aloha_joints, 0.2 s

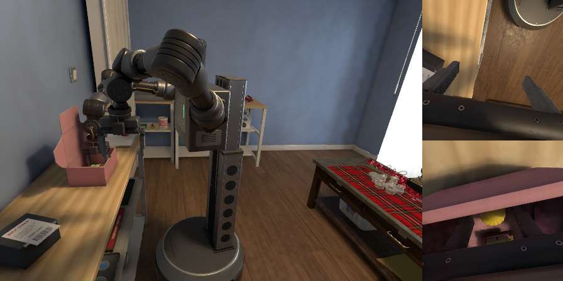R joints 102 4 -117 89 -64 12 95, 528 -55 21, 0 0 -100, -99 17 0, 68. L joints 144 47 -122 131 -76 33 -112, 390 323 243, 0 0 -100, -98 18 0, 110. Torso joints 651. Base. Camera 353 1072 569, -31 -88 -36, -95 32 5
[2.510, 0.829, -2.121, 2.289, -1.320, 0.570, -1.958, 1.00, 1.772, 0.064, -2.039, 1.557, -1.122, 0.208, 1.664, 0.62, 0.651, 0.000, 0.000, 0.000]

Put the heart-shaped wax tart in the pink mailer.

[2.510, 0.829, -2.121, 2.289, -1.320, 0.570, -1.958, 1.00, 1.772, 0.064, -2.039, 1.557, -1.122, 0.208, 1.664, 0.65, 0.651, 0.000, 0.000, 0.000]
